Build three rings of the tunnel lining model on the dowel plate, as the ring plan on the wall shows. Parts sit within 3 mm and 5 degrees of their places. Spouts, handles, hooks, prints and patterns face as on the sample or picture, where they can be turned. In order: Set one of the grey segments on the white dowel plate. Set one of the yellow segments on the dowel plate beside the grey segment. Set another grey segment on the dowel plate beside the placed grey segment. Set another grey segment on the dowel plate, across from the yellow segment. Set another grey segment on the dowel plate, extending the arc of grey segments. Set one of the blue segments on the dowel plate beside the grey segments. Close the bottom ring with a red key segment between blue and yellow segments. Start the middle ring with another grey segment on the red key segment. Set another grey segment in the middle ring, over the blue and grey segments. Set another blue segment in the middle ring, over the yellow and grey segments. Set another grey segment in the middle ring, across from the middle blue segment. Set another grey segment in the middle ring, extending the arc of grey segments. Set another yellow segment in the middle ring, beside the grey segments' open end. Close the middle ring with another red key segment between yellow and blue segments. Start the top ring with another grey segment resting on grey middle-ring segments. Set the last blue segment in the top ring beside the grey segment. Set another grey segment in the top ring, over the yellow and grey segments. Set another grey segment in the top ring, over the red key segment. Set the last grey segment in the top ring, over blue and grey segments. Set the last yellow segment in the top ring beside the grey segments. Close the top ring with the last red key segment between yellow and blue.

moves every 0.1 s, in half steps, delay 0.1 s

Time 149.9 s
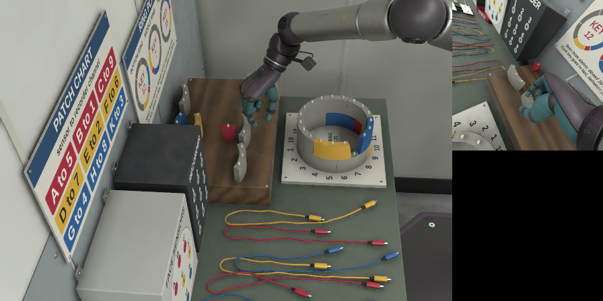C546 R505747514503599489414497450013t515527624i515567625m507544574r490540566l479539559e580656479

R464492514504452504500
R464492514504452504500
R464492514503452505500
R465494511503452505500
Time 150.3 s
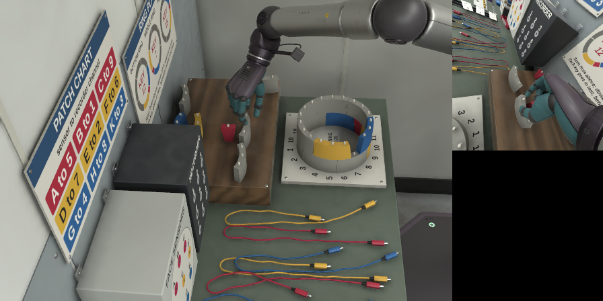C546 R499746516503600493431497428013t515527624i515567625m507544574r490540566l479539559e574661486

R465494511503452505500
R465494511503452505500
R464494514503452505500
R463494512501452506500
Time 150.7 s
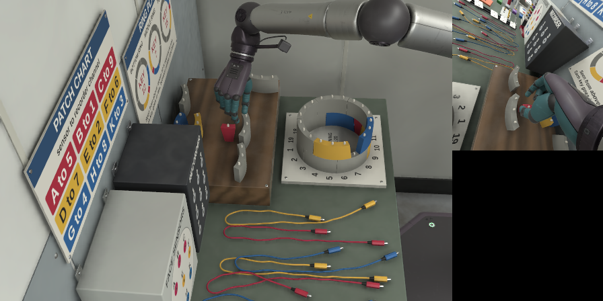C546 R492745518502600495454497411013t515527624i515567625m507544574r490540566l479539559e569668495

R468494512501454506500
R471498510500460504500
R479510508500470504500
R489524505499480503500
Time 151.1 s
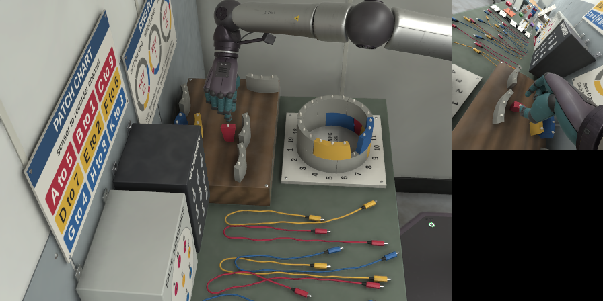C546 R487745519500600496478496403013t515527624i515567625m507544574r490540566l479539559e565677506

R496528502
R500522500
hold
hold
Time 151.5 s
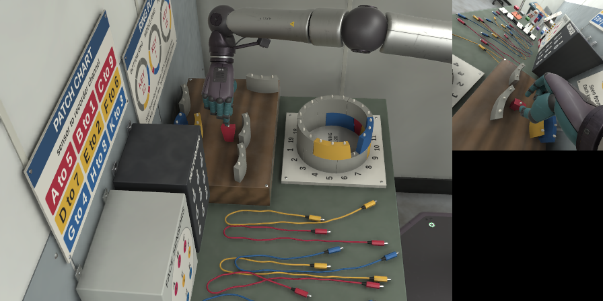C546 R485749520500600496484496401013t515527624i515567625m507544574r490540566l479539559e564683511

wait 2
R501506502
R501516502501500502500
R500530500
R502538499
